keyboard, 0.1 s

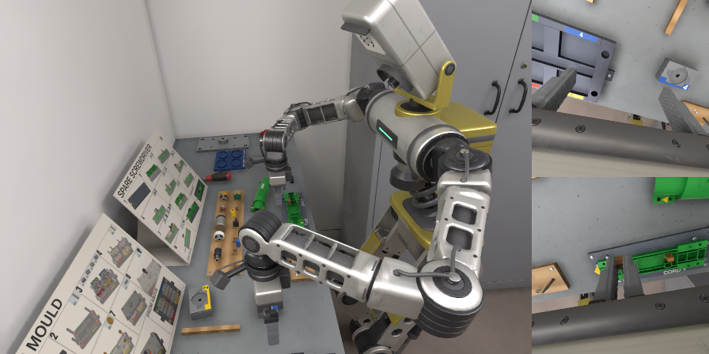R -5 663 935, 0 100 0, -3 0 100, 9. L -35 606 468, 0 100 0, -14 0 99, 110. Base. Camera 758, -4 52 85, 100 7 0

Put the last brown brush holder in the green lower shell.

R> d13 w19 x1
